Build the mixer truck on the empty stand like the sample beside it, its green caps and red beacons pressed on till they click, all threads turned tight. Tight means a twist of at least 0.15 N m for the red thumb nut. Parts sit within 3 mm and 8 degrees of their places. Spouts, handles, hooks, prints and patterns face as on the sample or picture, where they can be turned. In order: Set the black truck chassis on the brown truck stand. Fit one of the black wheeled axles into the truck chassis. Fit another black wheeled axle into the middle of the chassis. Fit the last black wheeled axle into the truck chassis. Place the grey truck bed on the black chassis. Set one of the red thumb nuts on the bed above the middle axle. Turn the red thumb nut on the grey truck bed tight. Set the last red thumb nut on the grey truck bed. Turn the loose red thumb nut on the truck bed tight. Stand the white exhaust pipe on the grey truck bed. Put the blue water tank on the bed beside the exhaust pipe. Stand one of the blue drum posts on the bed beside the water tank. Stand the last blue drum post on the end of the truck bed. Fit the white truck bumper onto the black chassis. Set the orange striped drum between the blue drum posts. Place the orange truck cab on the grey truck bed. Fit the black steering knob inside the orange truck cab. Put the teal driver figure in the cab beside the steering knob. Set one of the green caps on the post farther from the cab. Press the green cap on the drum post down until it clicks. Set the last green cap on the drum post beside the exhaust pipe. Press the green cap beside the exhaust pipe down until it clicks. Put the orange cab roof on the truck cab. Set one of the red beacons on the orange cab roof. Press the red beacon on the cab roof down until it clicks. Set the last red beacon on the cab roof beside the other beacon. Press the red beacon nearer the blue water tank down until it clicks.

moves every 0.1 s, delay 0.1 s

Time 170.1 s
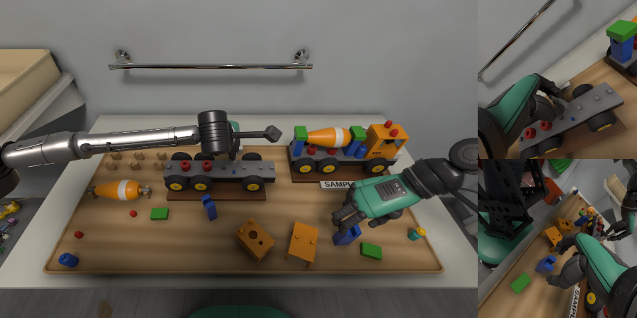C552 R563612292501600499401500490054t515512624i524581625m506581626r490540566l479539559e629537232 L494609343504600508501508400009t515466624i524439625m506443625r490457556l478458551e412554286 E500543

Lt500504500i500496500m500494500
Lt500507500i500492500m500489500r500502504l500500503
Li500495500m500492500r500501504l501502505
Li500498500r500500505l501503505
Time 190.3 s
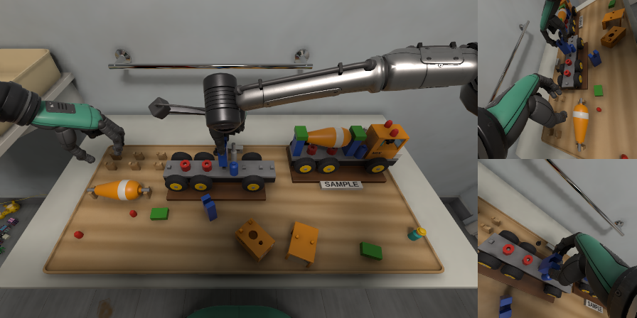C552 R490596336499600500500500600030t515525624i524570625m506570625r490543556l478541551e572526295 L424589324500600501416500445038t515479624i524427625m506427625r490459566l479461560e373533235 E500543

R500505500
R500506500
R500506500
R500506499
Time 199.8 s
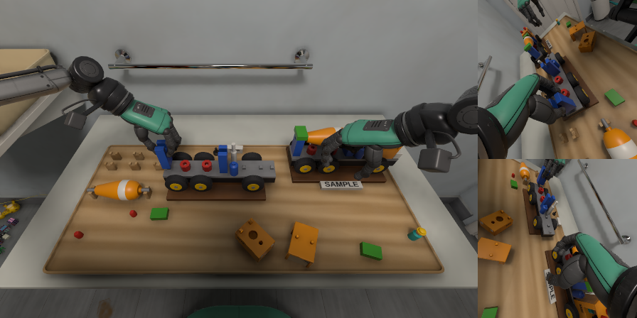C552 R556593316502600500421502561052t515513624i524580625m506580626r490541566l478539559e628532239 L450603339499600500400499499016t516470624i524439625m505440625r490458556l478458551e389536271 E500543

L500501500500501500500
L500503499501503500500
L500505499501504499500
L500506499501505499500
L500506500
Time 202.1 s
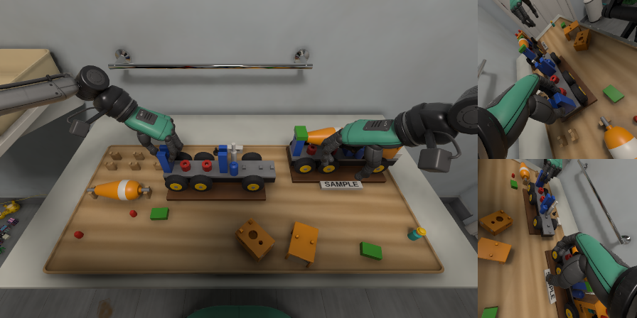C552 R556593317502600500421502562055t515508625i522588627m506569619r490541566l478539559e628532239 L450608339500600502400500505016t515470624i524439625m505440625r490457556l478458551e390539272 E500543

Rt500483497i494514497m501482461
hold
Rm500499492
Rt500499500
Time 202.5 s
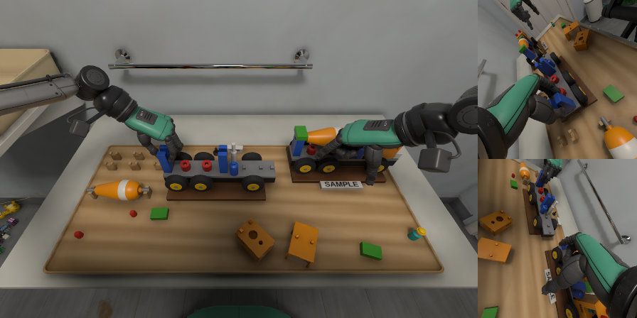C552 R556593316502600500421502562071t515488623i515605624m506544576r490541566l478539559e628532239 L450608339500600502400500505016t515470624i524439625m505440625r490457556l478458551e390539272 E500543

hold
hold
hold
R493503506500499500500t500502501i500492502 Lt501476491i498512496m500513494
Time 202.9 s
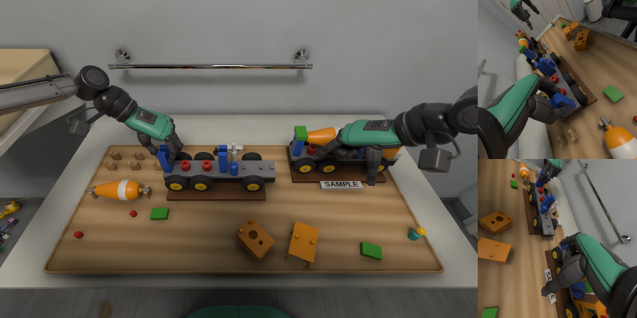C552 R556593316502600500421502562072t515487623i515606624m506543575r490541566l478539559e628532240 L450608339500600502400500505016t515470624i524439625m505440625r490457556l478458551e390539272 E500543

R484506513501497500500t500507502i500487502 Lt500490498i499504499m500505498
R473511523501494499500t500511501i500491501 Lt500501500i500499500m500499500
R465514530502492499500t500512501i500495500 Lt500501500
R459516535502490499500t500509500i500496500 Lt500501500i500498500m500498500
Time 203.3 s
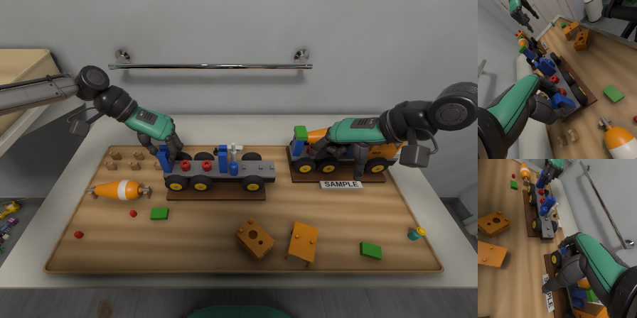C552 R549597323503600500418502557057t515496625i515594625m506543575r490541566l478539559e623529254 L450608339500600502400500505019t515472625i523438625m505439626r490457556l478458551e390539272 E500543

R458517536503488499500t500505501i500490501m500500499e468495555 L499500500t500501500i500498500m500498500
R458517536504487499500t500500499i500498500e464500552 Lt500504500i500495500m500494500r500500501l500500501
R458517535504487499500t500505500i500496500e462507547 L500498500t500506500i500492500m500491500r500502504l500501504
R458518535504486499500t501517500i501486500m500500498r500500498l501500498e460514542 L500491500t500505500i500494500m501493500r500501504l500501503
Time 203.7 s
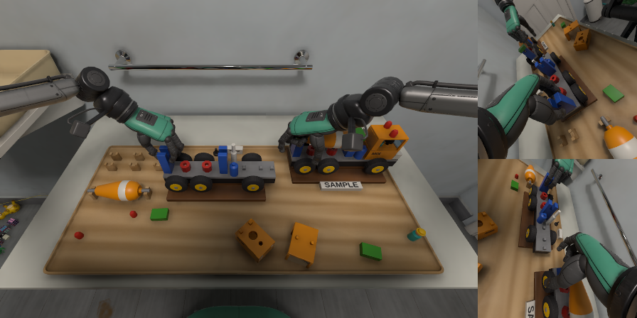C552 R534603335504600504411502545048t515503625i515588626m506543574r490541566l478539559e613529270 L450608339500600502400500505023t515474625i524435625m505436626r490457556l478458551e390539272 E500543

R458517536504486500500t500501500i499500500m500500501r500500501l501500500e457516538 L499479500500499500500t500502500r500502506l501502505
R458516536504486500500t500496499i500506499m500500501 L495469498500495500500l500501503
R459518534504487500500t499491499i499510499l500500501 L489468494499489500500t501501500i500498500m500498500r500500504l500500503
R459518535504488500500 L480476491500479500500t501507500i500492500m500493500r500500502l500500502
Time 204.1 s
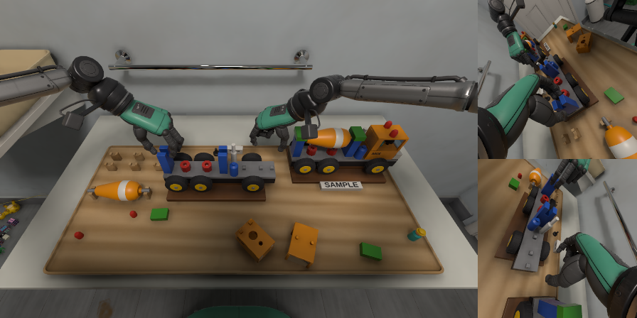C552 R518610350503600508404501527042t515508625i515586626m506543574r490541566l479539559e595535286 L449601339500600502400500502034t514478625i524429625m506429626r490460562l478460556e388536270 E500543

R460519534504489500500 L474489488500471500500t500512500i500487500m500487500r500500502
R464520530503490500500 L472498487500467500500t500516500i500484500m500484500r500500502l501500501
R470522525502492500500 L474501489499467500500t500514500i500487500m500486500r500500502l501500501
R482522516502495500500 L476503489499467500500i500492500
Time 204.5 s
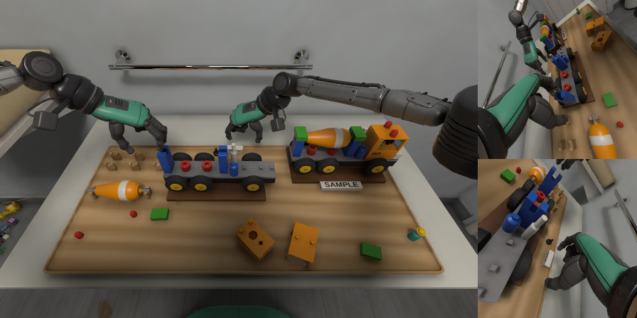C552 R502617363501599512401500511048t515503624i515590625m506543574r490541566l479539559e574547294 L440595335500600502406500467057t515489625i524417625m506417626r490459565l478460558e380534256 E500543

R492519507 L477503490500467500500
R500511502 L478504490500467500500l500501501
L479506490500467500500
L479510490500466500500
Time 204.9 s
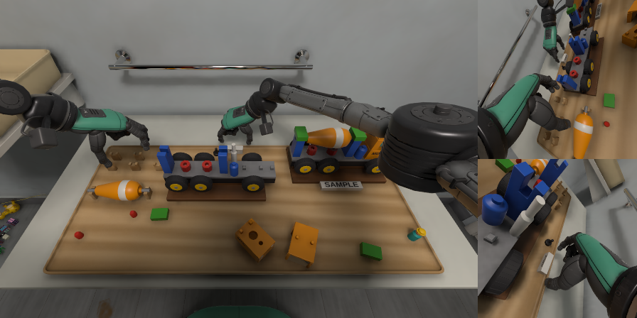C552 R496625368501599513400500506048t515503624i515590625m506543574r490541566l479539559e562553295 L431597330500600501430500429074t515498625i524409625m506408626r490459566l479461559e374535241 E500543

L480514491500466500500
L483520493500466500500
L486525494500467500500
L491529496500472500500
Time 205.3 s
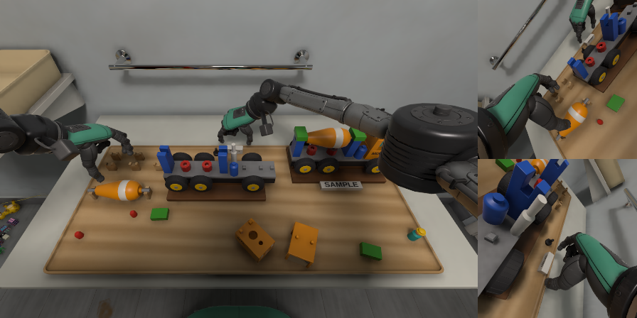C552 R496625368501599514400500507048t515503624i515590625m506543574r490541566l479539559e562553295 L422604326500600500475500403074t515498625i524409625m506408626r490459566l478461560e373536233 E500543

L495531499500479500500
L498528500500488500500
L499522500
L500511500
